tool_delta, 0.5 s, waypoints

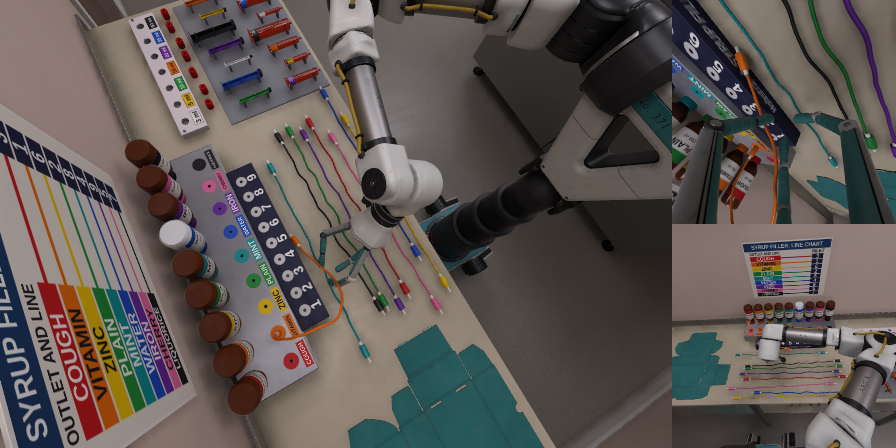R 36 716 84, -44 80 -41, 80 13 -59, 36, tips 0 -24 199, 21 12 200, -21 12 199. Base. Camera 784, 6 96 26, 100 -7 0

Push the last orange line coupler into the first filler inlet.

R510505457t500501500i500500500m501500501 B500500500
